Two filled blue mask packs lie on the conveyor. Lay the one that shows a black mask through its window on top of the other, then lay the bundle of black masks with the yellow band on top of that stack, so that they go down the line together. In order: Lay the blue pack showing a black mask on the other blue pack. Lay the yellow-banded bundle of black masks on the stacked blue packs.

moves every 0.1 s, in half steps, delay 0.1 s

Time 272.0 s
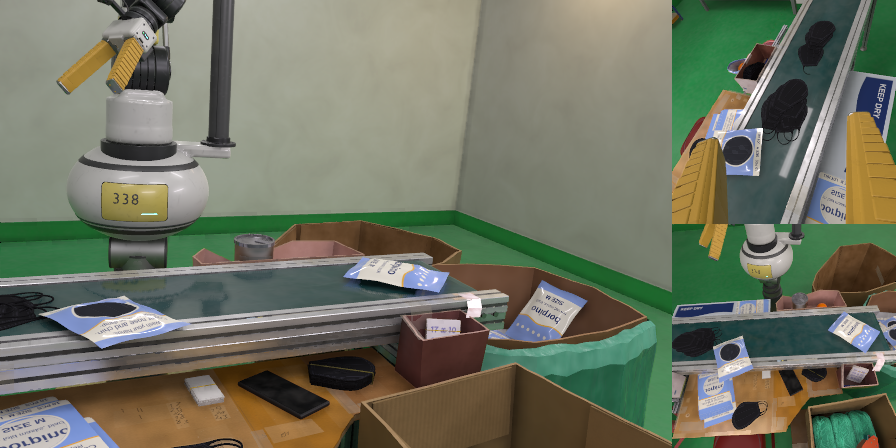C513 R392518550466569436417509554111e374423678

hold
R509510485503496501500
R521526460507488501500
R536540435512480501500
R542548423514476502500
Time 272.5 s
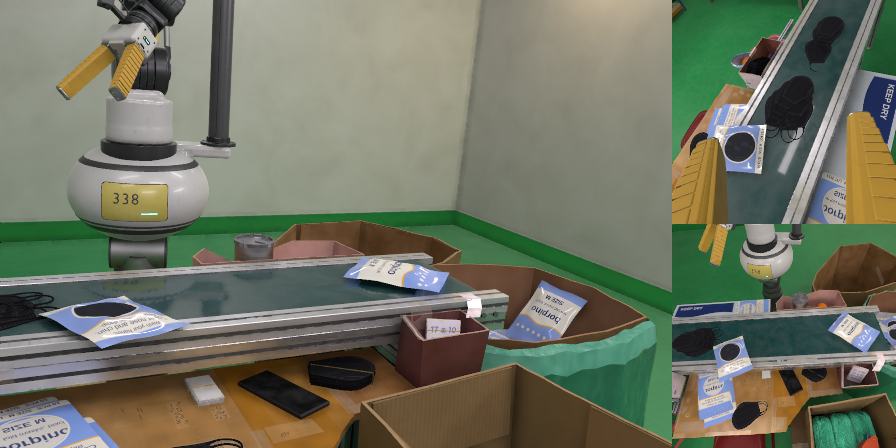C513 R395522545469570436413507550111e378420672

R545552420513474500500
R546552419512474501500
R545550420511474499500
R546552417511472499500
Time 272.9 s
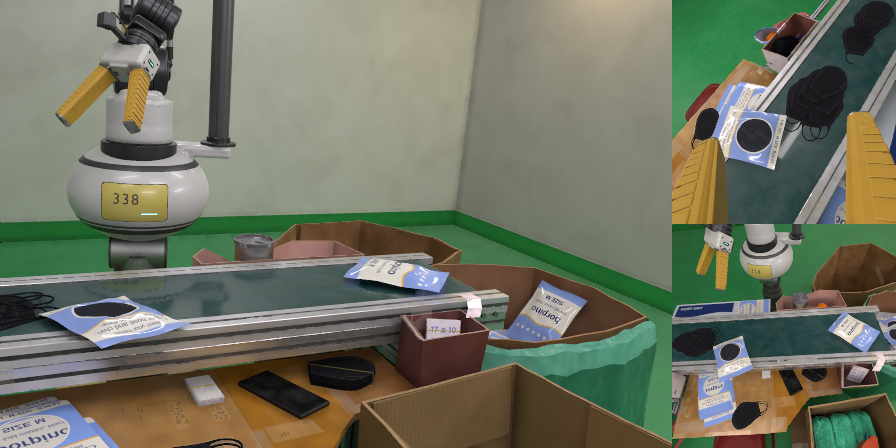C513 R404533527480576438406501533111e389417646

R544552418509472500500
R546552419506472499500
R545550420504474498500
R543550421502474499500
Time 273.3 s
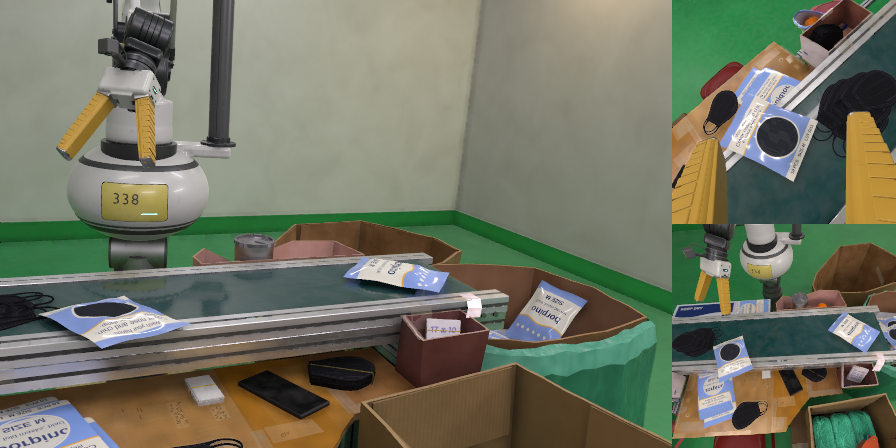C513 R415546507493579440401500511111e398423617

R542546428502476499500
R534538440502480499500
R522524461500486500500
R508508483
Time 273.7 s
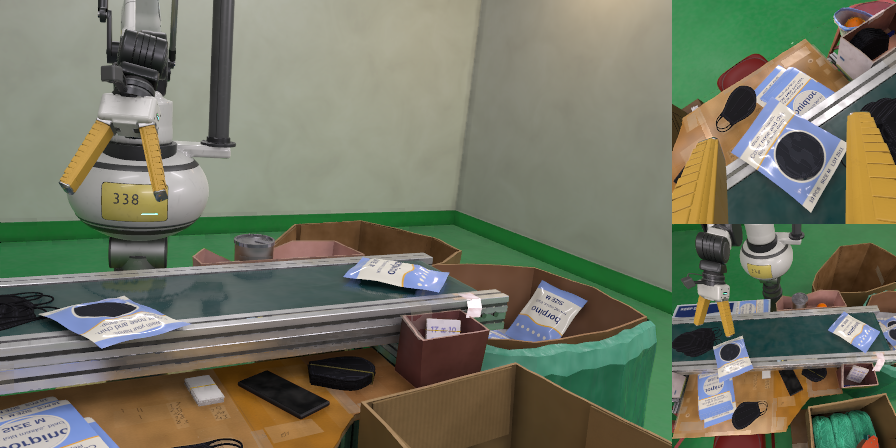C513 R422554495501580440400500497111e401429605

hold
hold
hold
R500506500
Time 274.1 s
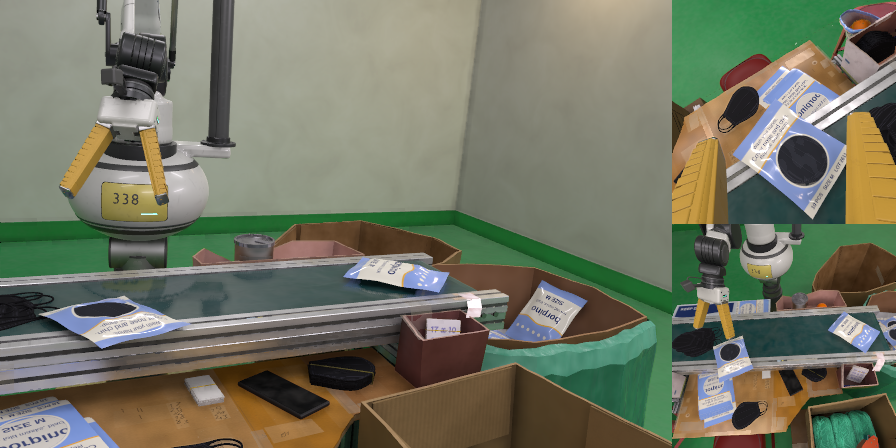C513 R422554494502580440400500496111e401430603

R501516502e500516500
R500532500e499532503
R500546500e499544498
R500550500e501546493
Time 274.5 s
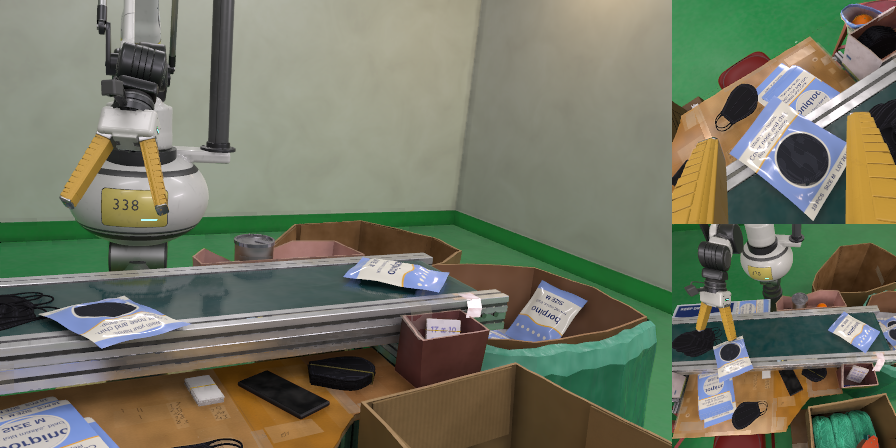C513 R423559494502580440400500496111e401434602

R500550500e502546495
R500542500e500540500
R500538500e500538500
R500534500e499536503
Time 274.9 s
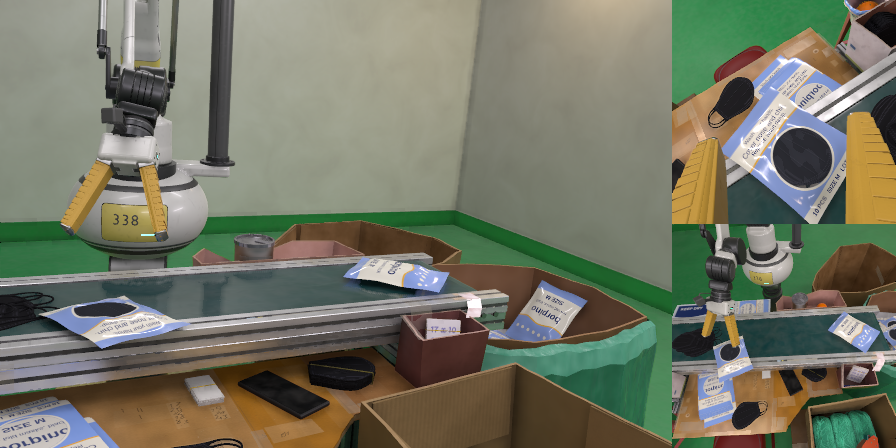C513 R423570494502580440400500496111e402444601

R500536500e499538503
R501538502e499540503
R500534500e497538508
R500522500e496528511
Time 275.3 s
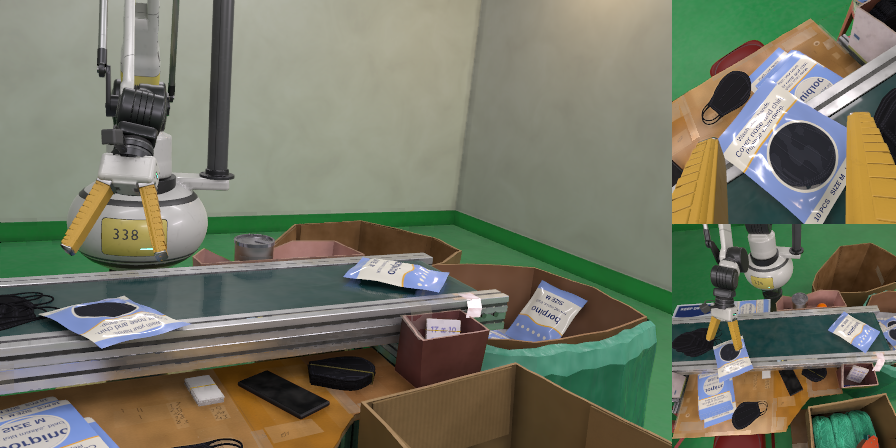C513 R423578494502580440400500496111e401452602

hold
R500500500
hold
hold
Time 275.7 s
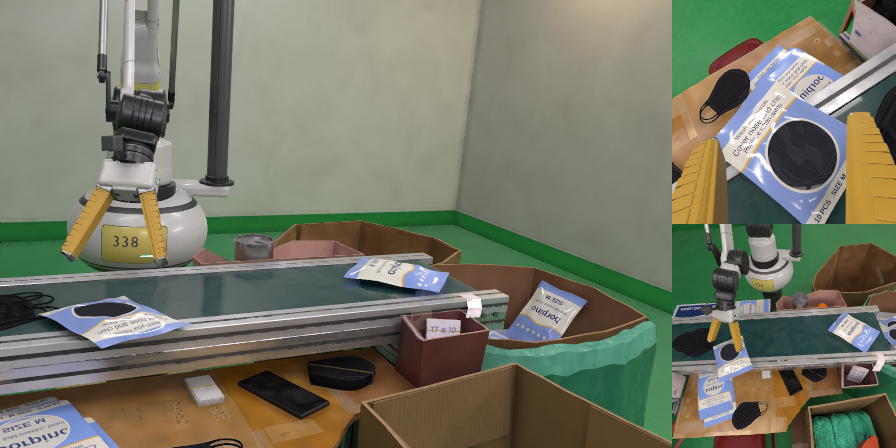C513 R423579494502580440400500496111e401455603

hold
R503526492500500500494
R504552485
R506564480
R504558485
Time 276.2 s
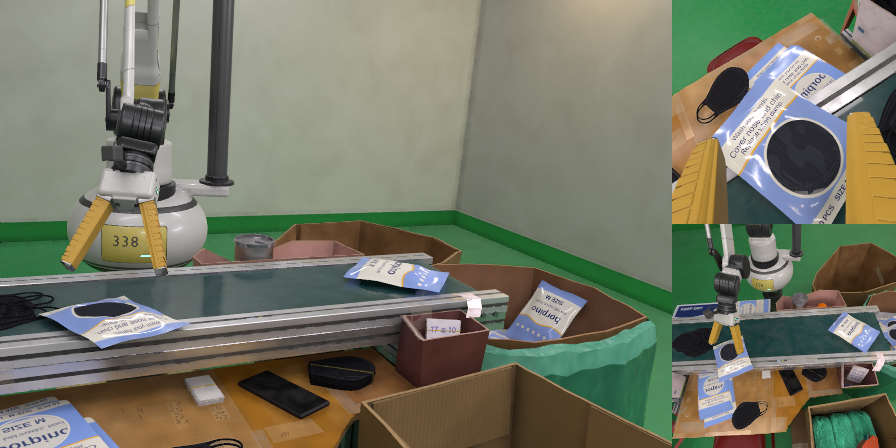C513 R423585492502580440400500496111e402459598

R501550488502502499500
R500540491
R499534494
R500528496
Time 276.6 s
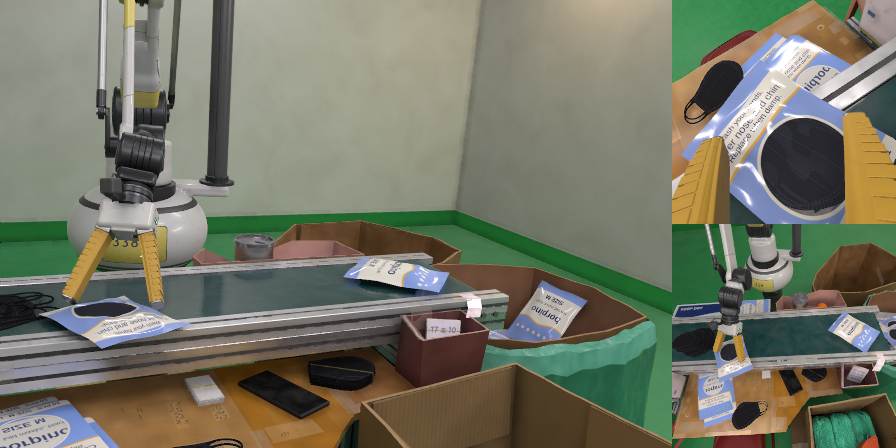C513 R424596489502580440400500497105e405466589

R501518497
hold
hold
R500500500500500500490
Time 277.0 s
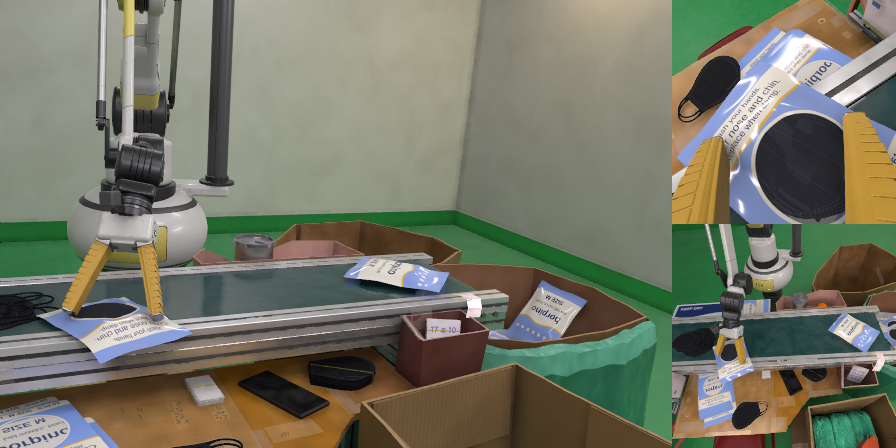C513 R424600489502580440400500497105e406469586

R500500500500500500490
R499500498500500500490
hold
R500500500
R500500500500500500490
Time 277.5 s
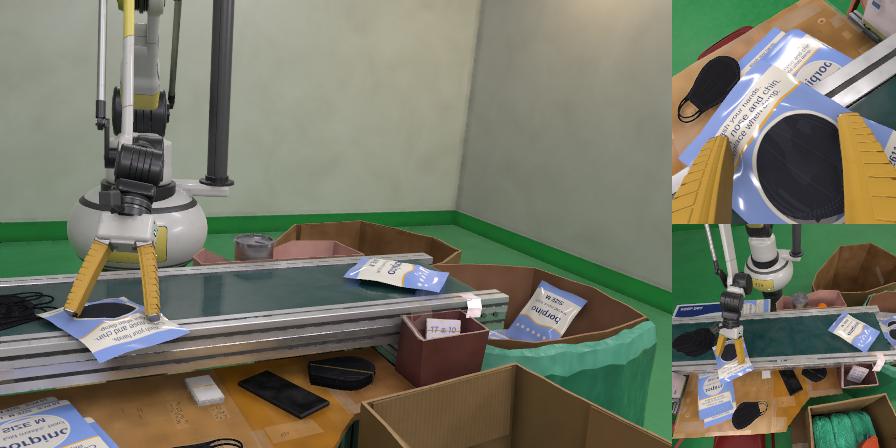C513 R424600489502580440400500497096e406469586

R500500500500500500490
R500500500500500500490
R500500500500500500490
R500502500500500500490
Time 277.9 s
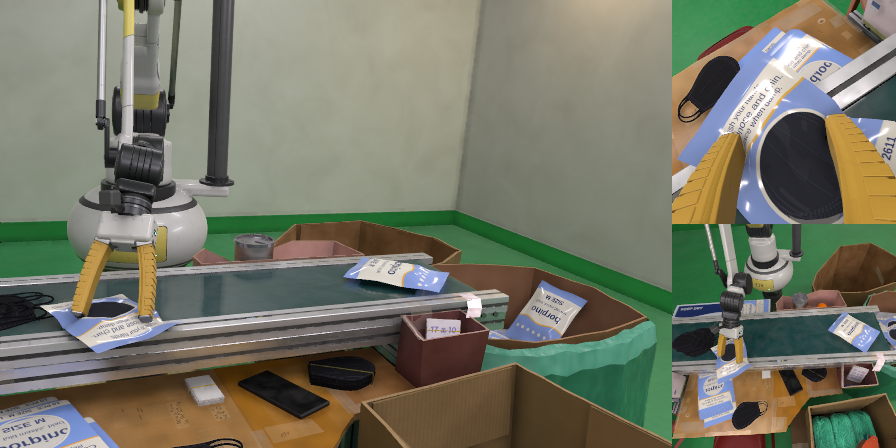C513 R424599489502580440400500497077e406469586

R500502500500500500490
R500500500500500500490
R500500500500500500490
R502502499500500500490
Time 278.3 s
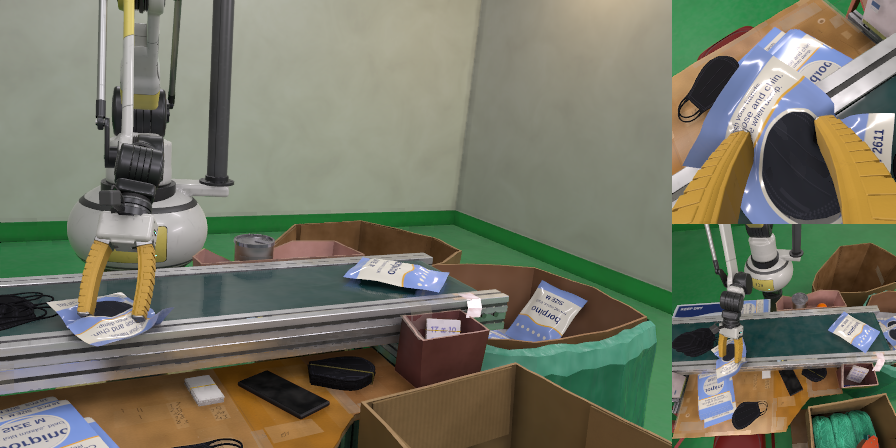C513 R423599489502580440400500497059e406469586

R502502499500500500490
R500502500500500500490
R500502500500500500490
R499502498500500500490
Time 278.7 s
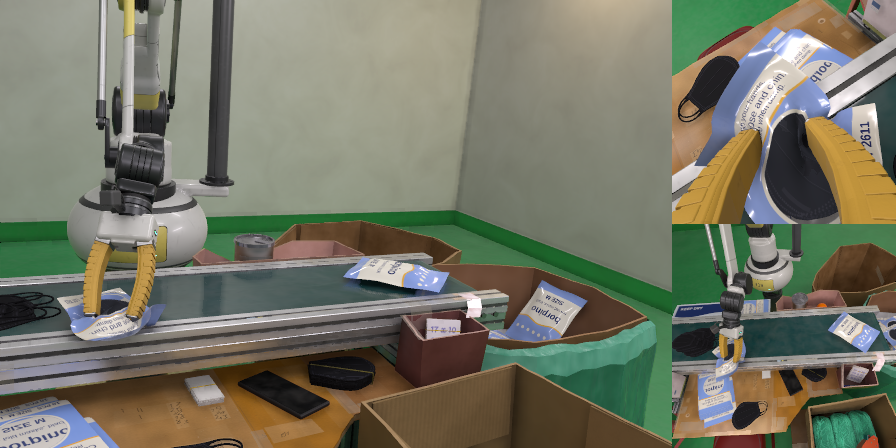C513 R424599489502580440400500497042e406469586

R499500498500500500490
R500502500500500500490
R500502500500500500490
R502502499500500500490
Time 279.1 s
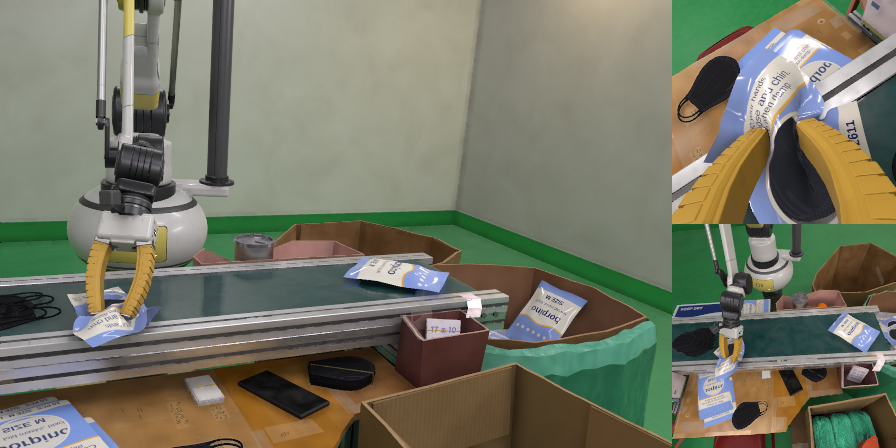C513 R423599489502580440400500497025e406469586

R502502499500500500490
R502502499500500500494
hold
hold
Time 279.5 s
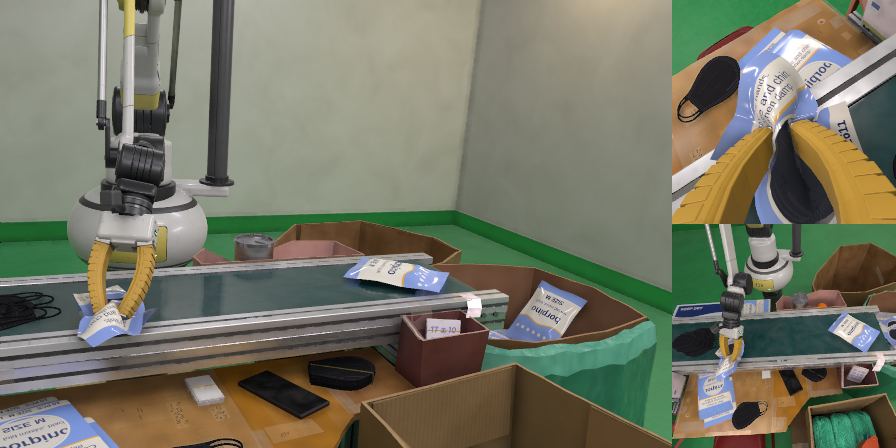C513 R424599489502580440400499497014e406469586

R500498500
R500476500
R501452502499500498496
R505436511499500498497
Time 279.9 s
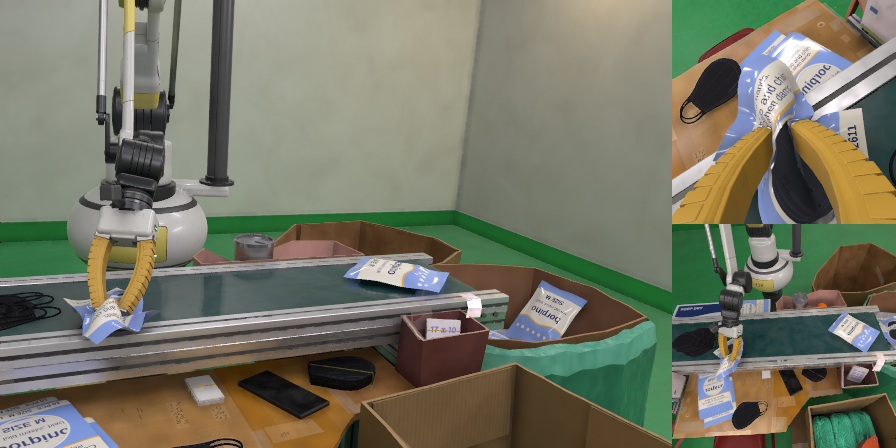C513 R424596489502580440400500497018e405467587

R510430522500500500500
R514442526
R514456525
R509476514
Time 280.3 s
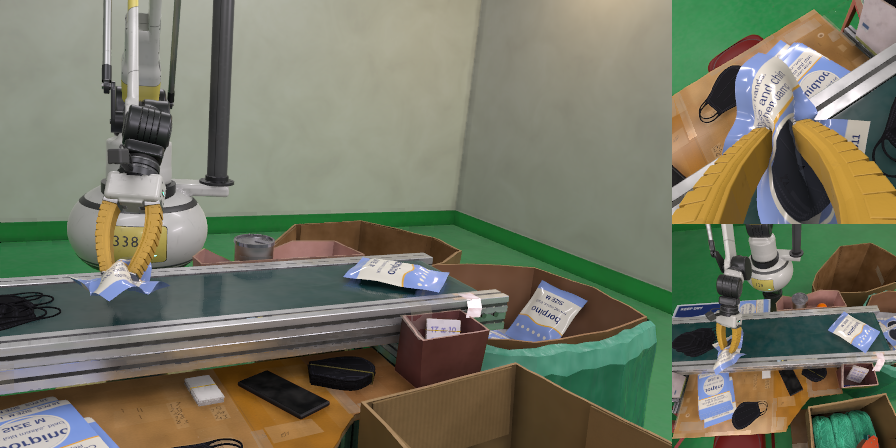C513 R426582494502580440400500497019e403457601

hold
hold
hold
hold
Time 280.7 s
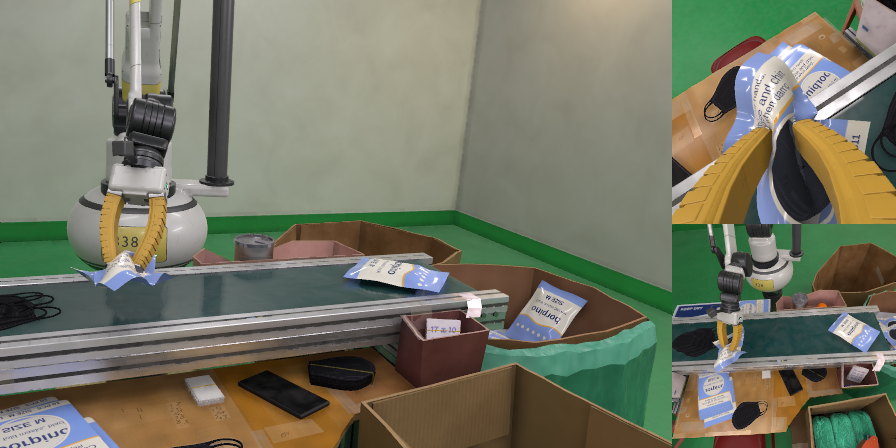C513 R427581494502580440400500497017e403456602

hold
hold
hold
hold
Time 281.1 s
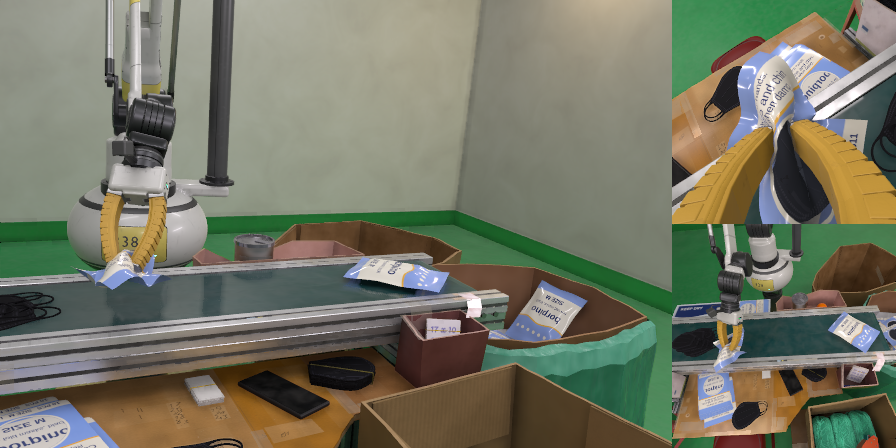C513 R427581494502580440400500497014e403456602

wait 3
R503498503
R524492518500496500500
R550484537500492500500
R570476551500488500500
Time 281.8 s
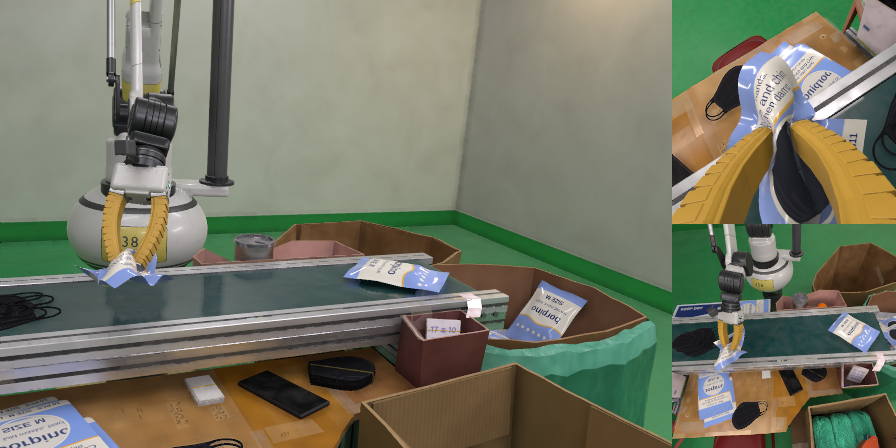C513 R428580496503580440400500496014e404456603

R579474556500488500500
R582474559500488500500
R582474559500486500500
R585476560502486499500
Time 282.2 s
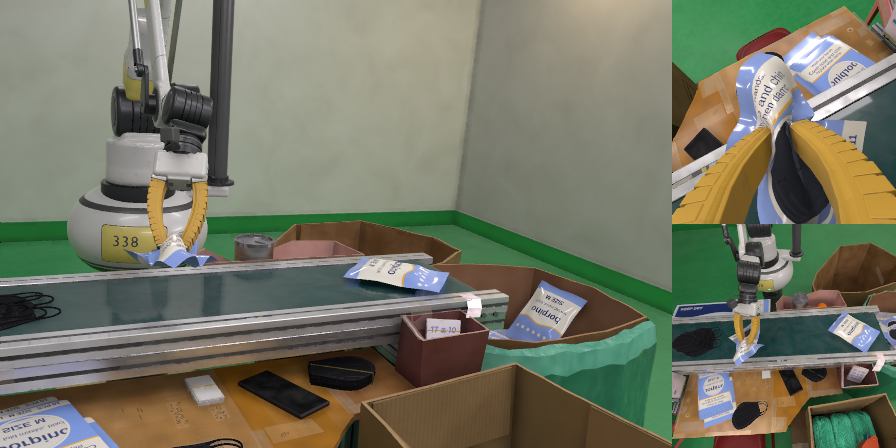C513 R444575507507580440401499488014e407452612

R582478559502486499500
R582484559499486498500
R586490562499486498500
R586496562499488498500
